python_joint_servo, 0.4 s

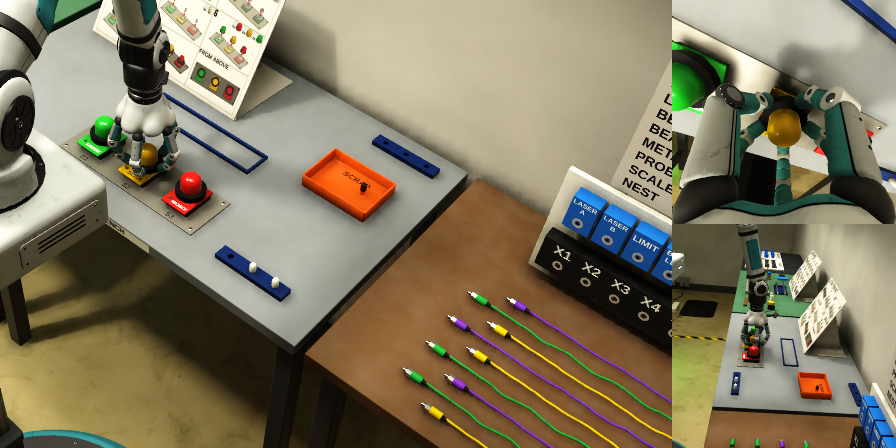R joints -23 55 110 -1 16 138, 482 178 40, 0 -1 -100, -42 -91 1, 51, tips 0 -34 146, 32 -10 146, 19 28 146, -21 27 146, -31 -11 146. Torso joints 881. Base. Camera -356 -773 1214, 59 36 -72, 63 -77 13
arm.servo_j([-0.399, 0.953, 1.916, -0.014, 0.275, 2.414])
arm.gripper.move(0.051)
arm.move_thumb(0.000, -0.034, 0.146)
arm.move_index(0.032, -0.010, 0.146)
arm.move_middle(0.019, 0.028, 0.146)
arm.move_ring(-0.021, 0.027, 0.146)
arm.move_little(-0.031, -0.011, 0.146)
torso.move(0.881)
base.move(0.000, 0.000, 0.000)

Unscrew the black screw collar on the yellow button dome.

arm.servo_j([-0.398, 0.952, 1.920, -0.012, 0.266, 1.574])
arm.gripper.move(0.036)
arm.move_thumb(0.000, -0.023, 0.141)
arm.move_index(0.013, -0.005, 0.139)
arm.move_middle(0.008, 0.012, 0.138)
arm.move_ring(-0.008, 0.012, 0.139)
arm.move_little(-0.012, -0.002, 0.138)
